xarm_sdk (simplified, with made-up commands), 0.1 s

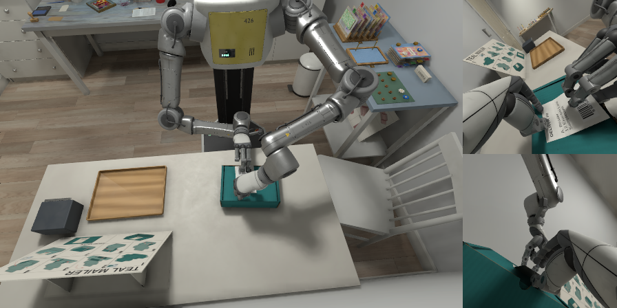R 574 -12 105, 86 -10 -50, 49 -6 87, 22, tips 15 28 134, 25 66 136, 7 66 135, -11 44 68. L 663 -24 92, -1 0 -100, -15 99 0, 7, tips 16 -34 134, 17 -67 136, 7 -47 80, -11 -43 71. Base. Camera 963 -89 873, -51 3 -86, 8 100 -1
right.set_servo_cartesian([574.3, -11.7, 105.1, 119.7, -0.2, 83.4])
right.set_gripper_position(179)
right.move_thumb(15.0, 28.4, 133.5)
right.move_index(25.1, 66.5, 135.8)
right.move_middle(7.2, 66.4, 135.2)
right.move_ring(-10.6, 44.5, 68.5)
left.set_servo_cartesian([662.7, -24.2, 91.7, 179.9, -0.6, -171.6])
left.set_gripper_position(55)
left.move_thumb(15.8, -33.9, 134.2)
left.move_index(16.5, -66.6, 135.7)
left.move_middle(6.9, -46.9, 80.5)
left.move_ring(-10.9, -43.1, 70.9)
base.move(0.0, 0.0, 0.0)

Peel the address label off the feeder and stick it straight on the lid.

right.set_servo_cartesian([563.6, -10.7, 105.6, 119.8, -0.1, 83.4])
right.set_gripper_position(178)
right.move_thumb(15.1, 28.9, 133.2)
right.move_index(25.1, 66.6, 135.8)
right.move_middle(7.2, 66.5, 135.2)
right.move_ring(-10.6, 43.5, 71.3)
left.set_servo_cartesian([662.9, -22.2, 85.9, 179.4, -0.7, -171.6])
left.set_gripper_position(77)
left.move_thumb(16.0, -33.8, 134.1)
left.move_index(14.9, -73.2, 137.0)
left.move_middle(6.7, -46.7, 80.0)
left.move_ring(-11.0, -43.1, 71.0)
base.move(-0.1, 0.1, 0.0)
